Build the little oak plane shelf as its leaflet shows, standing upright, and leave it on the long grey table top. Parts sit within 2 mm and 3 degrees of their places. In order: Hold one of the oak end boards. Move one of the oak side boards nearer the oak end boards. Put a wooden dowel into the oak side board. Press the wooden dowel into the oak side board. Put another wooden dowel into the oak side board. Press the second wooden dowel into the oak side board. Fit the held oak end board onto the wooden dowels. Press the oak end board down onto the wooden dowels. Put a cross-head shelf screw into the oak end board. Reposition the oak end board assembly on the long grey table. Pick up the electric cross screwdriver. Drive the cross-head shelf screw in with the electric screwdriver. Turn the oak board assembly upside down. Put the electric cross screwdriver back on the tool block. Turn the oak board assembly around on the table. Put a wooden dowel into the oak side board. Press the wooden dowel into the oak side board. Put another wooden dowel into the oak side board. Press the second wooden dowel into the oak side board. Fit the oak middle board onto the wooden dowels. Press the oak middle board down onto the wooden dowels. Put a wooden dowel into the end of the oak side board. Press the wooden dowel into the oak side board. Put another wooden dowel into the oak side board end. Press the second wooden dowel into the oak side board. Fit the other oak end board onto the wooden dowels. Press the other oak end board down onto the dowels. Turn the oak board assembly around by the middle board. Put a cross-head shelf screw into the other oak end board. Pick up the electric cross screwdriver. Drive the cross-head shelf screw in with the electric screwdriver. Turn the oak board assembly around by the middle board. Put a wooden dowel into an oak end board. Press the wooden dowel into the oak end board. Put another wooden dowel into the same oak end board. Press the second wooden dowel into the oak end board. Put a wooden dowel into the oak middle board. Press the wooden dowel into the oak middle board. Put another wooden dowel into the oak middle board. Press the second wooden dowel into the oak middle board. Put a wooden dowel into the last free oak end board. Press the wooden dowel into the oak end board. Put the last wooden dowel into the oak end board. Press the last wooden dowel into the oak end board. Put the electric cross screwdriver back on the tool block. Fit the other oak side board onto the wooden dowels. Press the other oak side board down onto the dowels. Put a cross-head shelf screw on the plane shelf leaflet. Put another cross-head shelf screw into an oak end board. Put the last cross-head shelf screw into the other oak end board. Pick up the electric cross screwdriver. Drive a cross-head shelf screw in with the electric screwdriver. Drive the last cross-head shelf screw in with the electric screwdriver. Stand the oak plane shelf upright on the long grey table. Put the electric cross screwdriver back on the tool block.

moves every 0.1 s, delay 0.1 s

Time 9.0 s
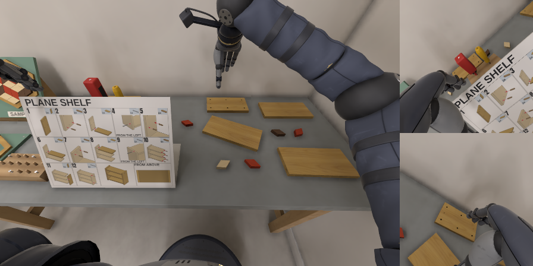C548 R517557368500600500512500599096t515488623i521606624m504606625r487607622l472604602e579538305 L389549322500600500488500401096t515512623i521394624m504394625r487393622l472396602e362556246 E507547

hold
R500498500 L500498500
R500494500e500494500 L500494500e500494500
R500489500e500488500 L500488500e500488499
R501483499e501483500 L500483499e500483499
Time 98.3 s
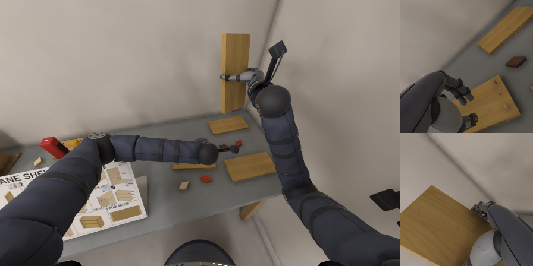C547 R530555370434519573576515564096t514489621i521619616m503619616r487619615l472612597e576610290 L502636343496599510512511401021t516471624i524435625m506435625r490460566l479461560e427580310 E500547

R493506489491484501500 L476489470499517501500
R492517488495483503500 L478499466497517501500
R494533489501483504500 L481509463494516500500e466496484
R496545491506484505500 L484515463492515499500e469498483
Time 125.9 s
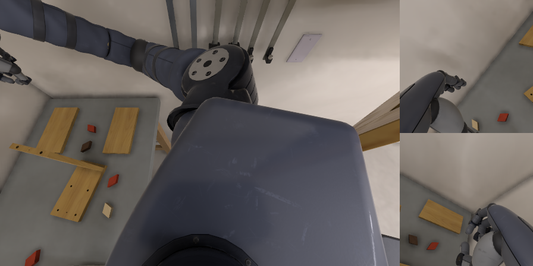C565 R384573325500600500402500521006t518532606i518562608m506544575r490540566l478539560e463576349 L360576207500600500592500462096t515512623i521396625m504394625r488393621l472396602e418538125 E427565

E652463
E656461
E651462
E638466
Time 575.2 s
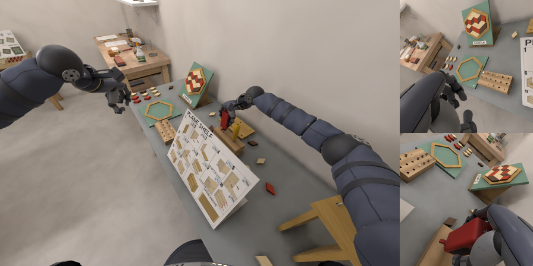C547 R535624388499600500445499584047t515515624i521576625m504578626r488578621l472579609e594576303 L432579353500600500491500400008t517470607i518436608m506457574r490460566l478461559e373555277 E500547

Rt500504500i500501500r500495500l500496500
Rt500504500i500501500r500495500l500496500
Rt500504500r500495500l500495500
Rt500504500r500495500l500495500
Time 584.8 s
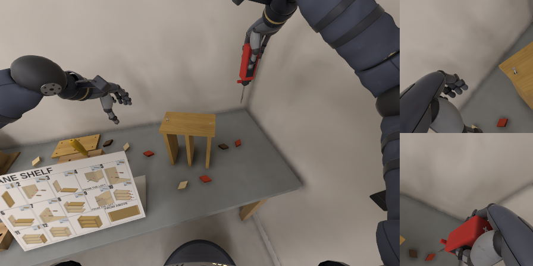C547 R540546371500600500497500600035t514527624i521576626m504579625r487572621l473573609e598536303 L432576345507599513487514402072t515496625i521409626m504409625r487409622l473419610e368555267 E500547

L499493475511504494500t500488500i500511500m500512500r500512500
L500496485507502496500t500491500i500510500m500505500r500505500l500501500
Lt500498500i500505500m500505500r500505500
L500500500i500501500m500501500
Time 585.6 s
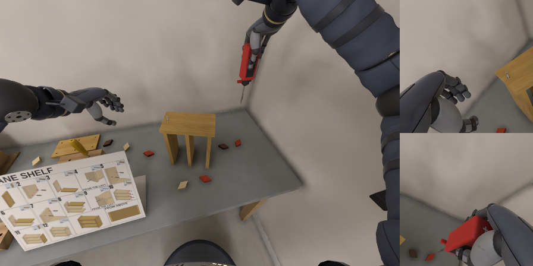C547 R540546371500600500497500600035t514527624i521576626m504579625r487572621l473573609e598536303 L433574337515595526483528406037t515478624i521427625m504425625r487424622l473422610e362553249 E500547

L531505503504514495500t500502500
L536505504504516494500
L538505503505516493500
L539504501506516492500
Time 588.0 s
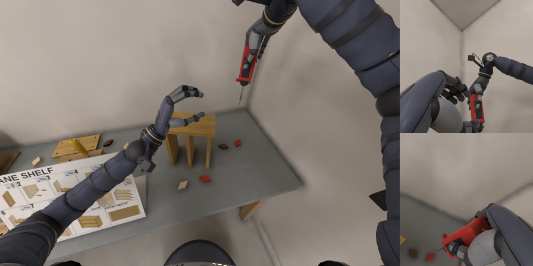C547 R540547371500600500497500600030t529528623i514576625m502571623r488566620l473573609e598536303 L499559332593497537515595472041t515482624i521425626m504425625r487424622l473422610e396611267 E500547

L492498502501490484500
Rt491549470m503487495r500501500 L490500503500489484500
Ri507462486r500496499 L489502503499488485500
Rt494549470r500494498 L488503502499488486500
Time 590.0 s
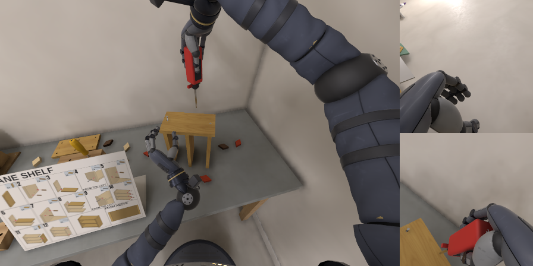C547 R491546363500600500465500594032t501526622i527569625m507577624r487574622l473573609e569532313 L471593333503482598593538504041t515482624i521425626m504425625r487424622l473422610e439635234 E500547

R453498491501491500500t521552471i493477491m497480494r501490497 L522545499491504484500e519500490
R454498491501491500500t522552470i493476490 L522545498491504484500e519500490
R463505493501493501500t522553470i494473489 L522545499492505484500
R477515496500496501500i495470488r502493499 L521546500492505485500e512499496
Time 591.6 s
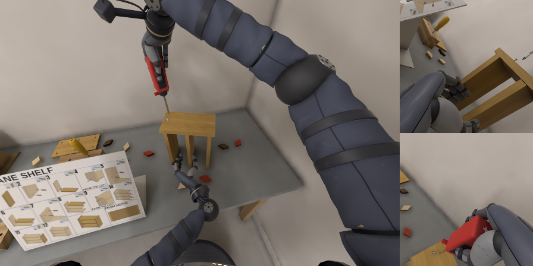C547 R466551360499600500450499587035t515527624i521576625m505578624r485569621l473573609e550533314 L486632335509500600600500491041t515482624i521425626m504425625r487424622l473422610e448635234 E500547

Rr502500500
Ri495464486r502495499
L500500503
Rt509551469i494464486r501499500 L502500516e502499517
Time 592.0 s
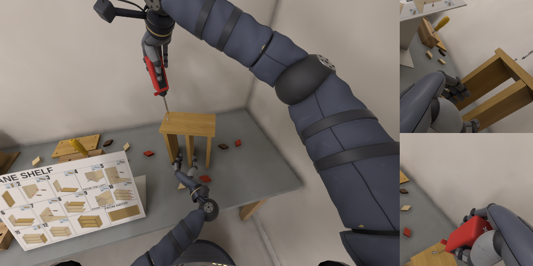C547 R466551360499600500450499587035t515527624i526575625m505578624r487569621l473573609e549533314 L486632335509500600600500491041t515482624i521425626m504425625r487424622l473422610e448635234 E500547

Rr501501500 L503500528e501498532
L503500533e503497533
Rt510552468 L503500533e502495534
R501499499r501497499 L503499530e501493534
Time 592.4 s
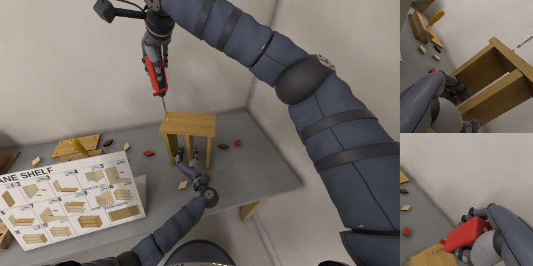C547 R466551360499600500450499587035t514526624i530574625m505578625r488570621l473573609e549533314 L487633347509500600600500491041t515482624i521425626m504425625r487424622l473422610e449634244 E500547

Rt511552468r500495499 L502499524e500493529
L501499513e500496516
Rt511553468i489465486r500502501 Le500499505
Rm499480494r500505501
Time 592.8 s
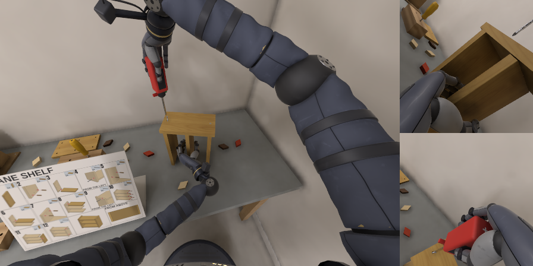C547 R466551360499600500450499587035t516526624i531574625m505578625r488566621l473573609e550533314 L487633356509500600600500491041t515482624i521425626m504425625r487424622l473422610e449631256 E500547

R500498499
hold
Rt510553468r500494498 Lt500498500i500503500m500501500r500502500
Lt500495500i500506500m500505500r500505500l500503500
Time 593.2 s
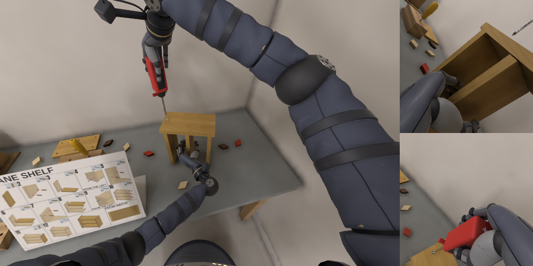C547 R466551360499600500450499587035t517526624i530574625m505578625r488571622l473573609e550533314 L487632356509500600600500491041t515482624i521425626m504425625r487424622l473422610e449631256 E500547

Li500506500r500505500
Ri490463485m499482494r500505501 Lt500495500i500506500m500505500r500505500l500503500
Lt500496500i500506500m500505500r500505500l500503500
Lt500496500i500506500m500505500r500505500l500504500
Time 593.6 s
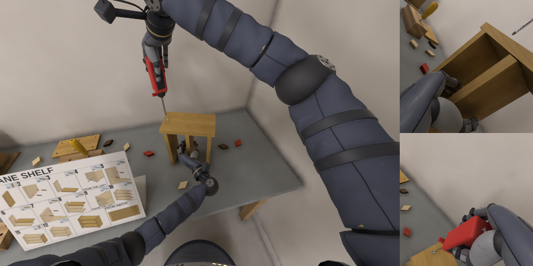C547 R466551360499600500450499587035t520526624i527575625m505576625r488568620l473573609e550533314 L487632356509500600600500491029t515476624i521433626m504431625r487430622l472425610e449631256 E500547

Rr500494499 Lt500496500i500506500m500505500r500505500l500504500
Lt500496500i500506500m500505500r500505500l500504500
Rt504553468i495462485r501498500 Lt500495500i500506500m500505500r500505500l500505500
Rr501505501 Lt500495500i500505500m500505500r500505500l500505500
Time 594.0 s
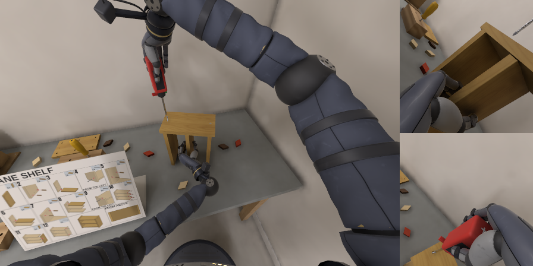C547 R466551360499600500450499587034t523525624i525575625m504574624r488565620l473573609e550533314 L487632356509500600600500491017t515471625i521440626m504437625r487437622l472430610e449631256 E500547

Lt500495500i500502499m500505500r500505500l500506500
Rt500551469i500462486 Lt500496499i500505499m500501500r500507500l500508500
Lt503473489i499517493m500506497r500507500l500511500
Lt506455474i498528487m501511494r501507497
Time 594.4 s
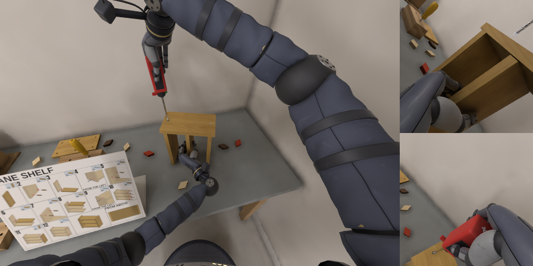C547 R466551360499600500450499587033t524527624i518577625m503575624r487565620l473573609e550533314 L487632356509500600600500491013t515470625i521442626m504441625r487442623l472439610e449631256 E500547

Rt498550470i503462487 Lt508449467i498530483m501513493r502510496
Li498531483m501514493r502511495l502505498
Rt496550470 Lt507452470i497531484m500513494r501509496l502506498
Lt506455473i498529485m499512494l501505498
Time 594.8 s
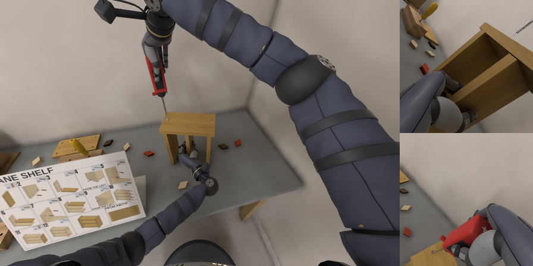C547 R466551360499600500450500587033t523528624i517577625m503575624r487566620l473573609e550533314 L487633356509500600600501491009t516467624i521443626m505443625r488443622l472443610e449631256 E500547

Lt504459478i498526488m499510495r501508496l501504499
Rt499550470i503462486r502499500 Lt503465483i498522490m500508496r501507497
Rt499549471r503496499 Lt503471488i499518493m501506498r501506498l502503499
R500501499501500501500r502492498 Lt502476491i499515494m501504498r501505498
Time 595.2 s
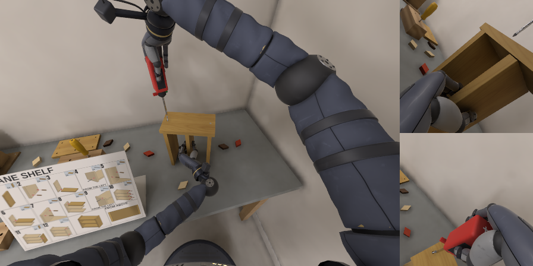C547 R466551360499600500450500587035t515527624i525576625m504579625r487569621l473573609e550533314 L487632356509500600600501491010t516468624i522443626m504443625r487443622l472444610e449631256 E500547

R500504498502500501500t507550471m499478494r501496499 Lt501479493i498514495m500503499
R500503499t514551470m498478493 L501500500500499499500t501480493i498513495l501502499
R500500499 Lt501478492i499514494r500504498
Rt518552470i490468486r501493498 Lt502474490i499515494m500504498
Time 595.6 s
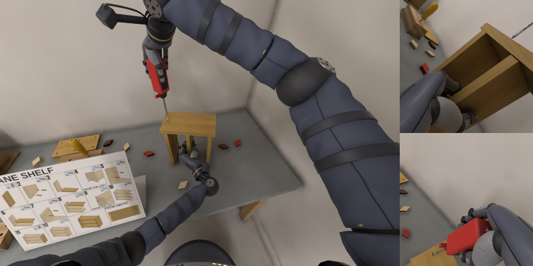C547 R466552360498600502450498587034t506526623i530570625m507579625r488569621l473573609e551535314 L487632356509500600600501491011t515469625i521443626m504442625r488443622l472443610e449631256 E500547

Lt503469487i499518492m501506497r500505498
Rt518553469r501495499 Lt503465484i498520491m501507497r501506497
Rr501501500 Lt504464483i498521491
Rm499480494r501504501 L500499499
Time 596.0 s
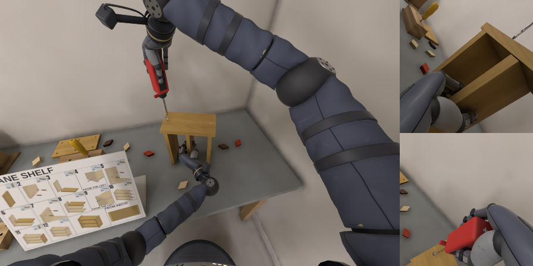C547 R466553359498600502450498587035t514525624i526574625m506578624r488565620l473573609e551535314 L487633356509500600600500491010t516469624i526444626m504443625r488443622l473443609e449631256 E500547

R500499499 Lt503465484r500505498
Lt503467486i493520491m500506498
Lt502469487i494519491m500505498r500504498
Lt502471488i493518492m500504498
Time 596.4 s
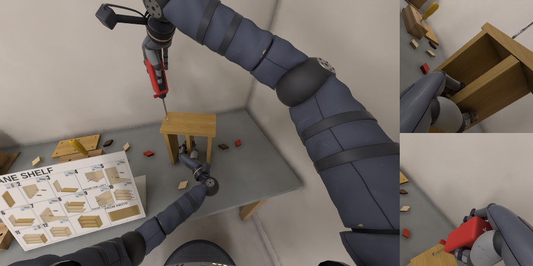C547 R466553359498600502450498587035t515525624i526574625m505577624r488566620l473573609e551535314 L487633356509500600600500491010t516469625i528445626m504443625r487443622l473444609e449631256 E500547

Lt502473490i490517492m500503498l500501500
Lt502475491i491516493m500502499r501503499l501501500
Lt503476492i497515494
R500499499 Lt504471488m500504498l501502499
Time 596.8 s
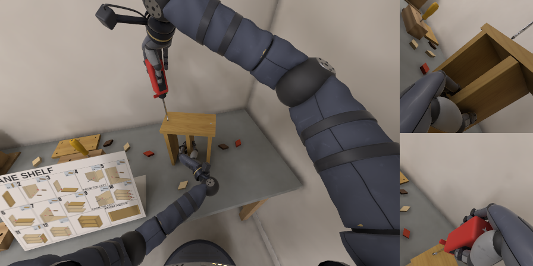C547 R466553359498600502450498587035t515525624i526574625m505577624r488566620l473573609e551535314 L487632356509500600600500491011t515469624i518444626m504443625r487443621l473443610e449631256 E500547

R499499498 Lt504469487i501517493m500505498
R498499497 Li499518492
R499501498 Lt504467485i499519491m500506497r500505498
R500503499t511553467m499481494r501503500 Li499520491l500501500
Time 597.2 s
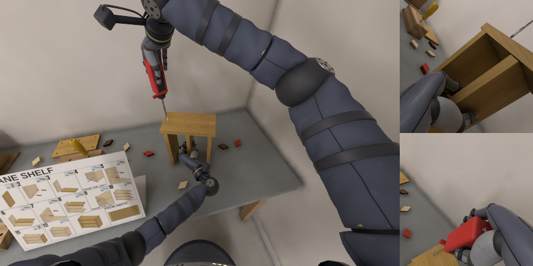C547 R465553359498600502450498587035t515525624i526574625m505577624r488566620l473573609e550535314 L487632356509500600600500491010t516469624i520444626m504443625r488443622l473443609e449631256 E500547

R500504499
R500504499 Lt503467486i493521490m501505498
R501506499t510552468
R501508500 Li497520491r501505498l500502499
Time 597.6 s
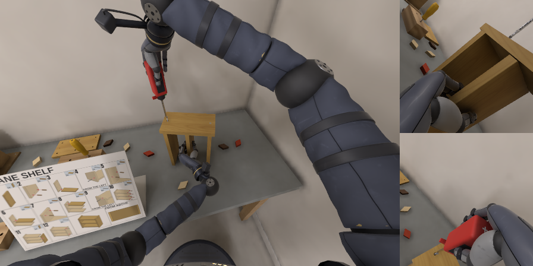C547 R465554359498600502450497587035t517526624i525575625m505578624r489565620l473573609e551536315 L487632356509500600600500491010t515468624i520444626m504443625r487443621l473443610e449631257 E500547

R501510501 Lt505469487i501518493
R501511501t507551469i495462485r501502501 Lt504469487i499519492
Lt503470487i495520491m500505498r501504498l500501500
R500511501t503552467i496465488m500483496r499506502
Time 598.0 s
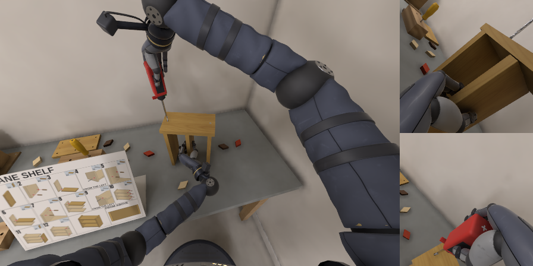C547 R465555359497600503450496587035t522527623i523577625m504577624r489564619l473573609e551536315 L487633356509500600600500491010t515468624i522443626m505443625r487443621l472443609e449631257 E500547

Lt504471488i498519492
hold
Li499518492r500503499l501502499
Lt504472489
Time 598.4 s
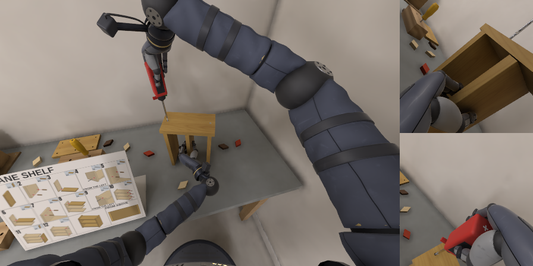C547 R465555359497600503450496586035t518528623i520578625m503578625r487565620l473573609e551536315 L487632356508500600600500492010t515468624i522443626m504443625r488443621l472443610e449631257 E500547

R501508501 Li497519492m500504498
Lt504472489l500501500
R501508501
R501509501
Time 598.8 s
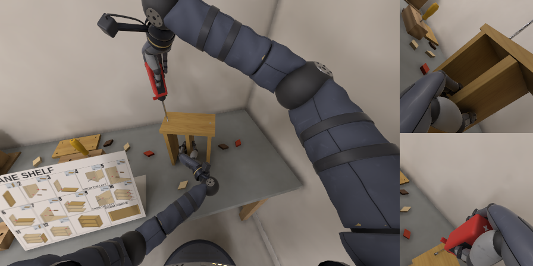C547 R465555359497600503450496586035t517528623i521578625m503578625r487566620l473573609e551537315 L487632356509500600600500491010t515468624i520443626m504442625r487443621l472443609e449631257 E500547

R501510501 Lt505471488i499518492m500505498r501504498
R501511501
R501512502t507550469i500463488m501480495r501502501
R501513502 Lt505469487m501506498l501502499
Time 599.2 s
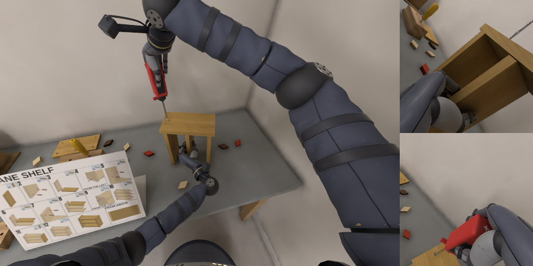C547 R465555359497600503450496586035t517528623i521578625m503579625r487567620l473573609e551537315 L487632356508500600600501492010t515468624i517443626m504442625r488443621l472443609e449631257 E500547

R501514502t508550468i497464488m501480494r501500500 Lt506467486
R501515502t509551468m500480495 Li503519492
Lm500506497l500501500
Rr501496499 Lt505468486r500503499
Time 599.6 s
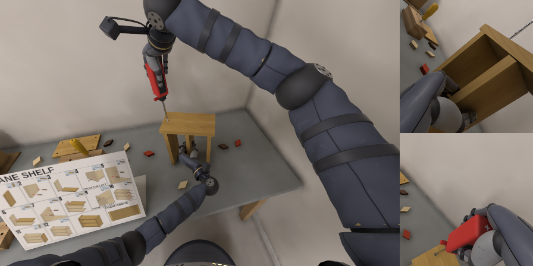C547 R465556359497600503449495586035t510529623i525576625m505581625r487569621l473573609e552537316 L487632357509500600600501491010t515468624i516443626m505442625r488443621l472443609e449631257 E500547

R501514502r501493499
Lt505469487l500502500
Rt513550469r501494499
Rr501499500
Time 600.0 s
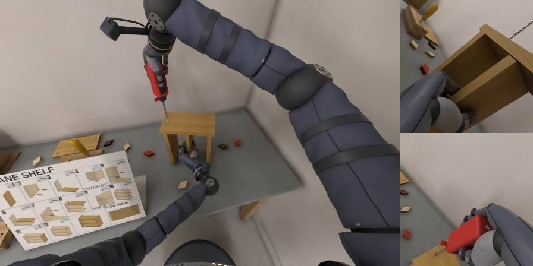C547 R465556359497600503449496586035t509529622i525576625m506582625r487569621l473573609e552538316 L487632357509500600600501491010t515468624i516443626m504443625r488443621l471443610e449631257 E500547

Ll500503499
Rr501496499
Rt523548470r501494498
Rt526548470m498477494
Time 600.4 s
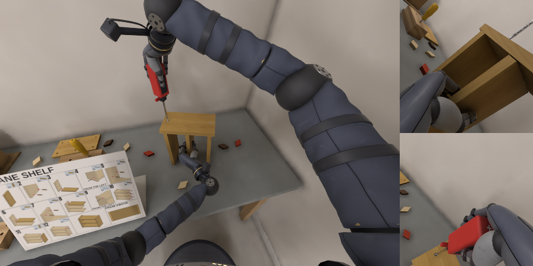C547 R465557359497600503449495586034t505530622i525575625m506583625r487572622l473573609e552538315 L487632356509500600600501491010t515468624i516443626m504443625r488443621l471444610e449631257 E500547

hold
Rt519549469r501498500
Rm500484496
R501510501t506549469m501488497
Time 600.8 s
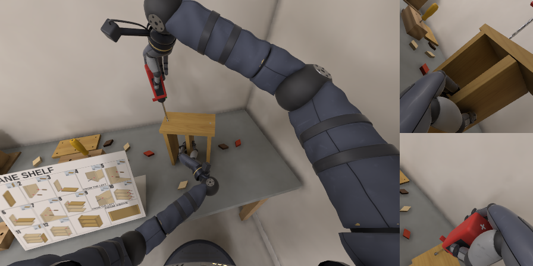C547 R465557359497600503449496586033t529528623i523577625m504574623r488566620l473573609e552538315 L487632356509500600600501491010t515468624i516443626m504443625r488443621l471444610e449631257 E500547

Rt502547471i497465489m501492499r500499500
hold
hold
hold
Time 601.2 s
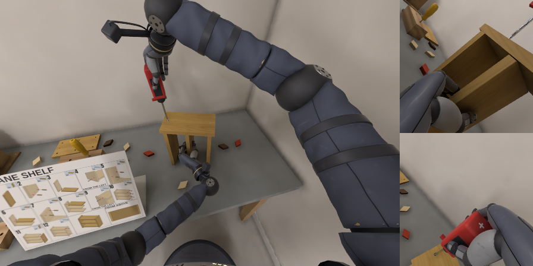C547 R465557360497600504449495586032t533529622i522578625m505573624r488565620l473573609e552538315 L487632356509500600600501491010t515468624i516443626m504443625r488443621l471444610e449631257 E500547

Lt504469487i503520492m500505498
hold
hold
hold
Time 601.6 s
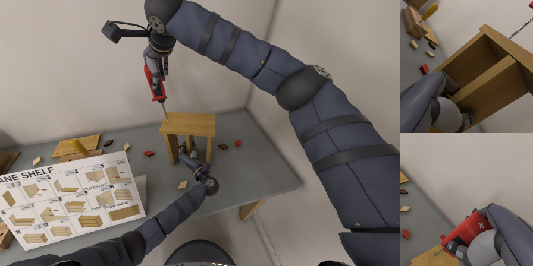C547 R465557360497600504449495586032t533529622i522578625m505573624r488565620l473573609e552538315 L487632356509500600600501491010t514468624i516443626m504443625r488443621l471444610e449631257 E500547

Lt504470488
hold
Lt504471489r500502499
hold
